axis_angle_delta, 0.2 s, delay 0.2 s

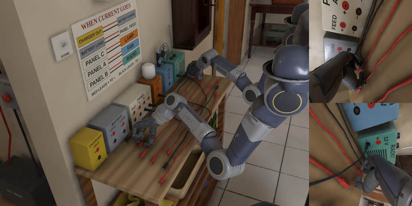R 579 -464 6, -2 -54 -84, 100 -3 -1, 9, tips 18 30 107, 18 64 108, 6 43 74, -10 40 66, -21 39 59. L 578 169 1, 5 54 -84, -100 10 0, 8, tips 18 -30 106, 18 -64 107, 6 -44 74, -10 -40 66, -22 -39 60. Base. Camera 61 919 757, 43 -74 -52, -88 -46 -7

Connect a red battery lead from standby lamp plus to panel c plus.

right position: 0.0 -0.1 -0.6; rotation: -0.72 -0.47 0.51 0.1; gripper: 0.8; thumb: 0.0 0.0 0.0; index: 0.0 -0.1 0.0; middle: 0.0 0.0 0.0; ring: 0.0 0.0 0.0; little: 0.0 0.0 0.0
left position: -1.4 0.2 -0.2; rotation: -0.13 0.68 -0.72 0.1; gripper: 0.8; thumb: 0.0 0.0 0.0; index: 0.0 0.0 0.1; middle: 0.0 0.0 0.0; ring: 0.0 0.0 0.0; little: 0.0 0.0 0.0
base: 0.0 0.0 0.0
